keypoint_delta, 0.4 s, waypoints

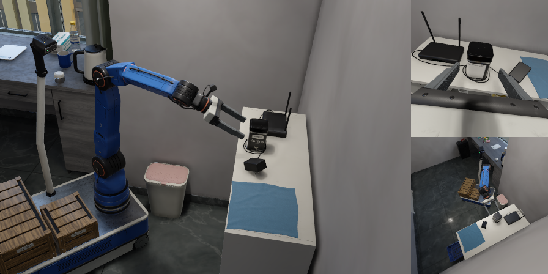R 205 980 1422, 87 47 -11, -13 0 -99, 110. Camera 2121, 3 59 81, 100 -6 0

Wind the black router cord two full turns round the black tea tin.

R431447501499525489457527467
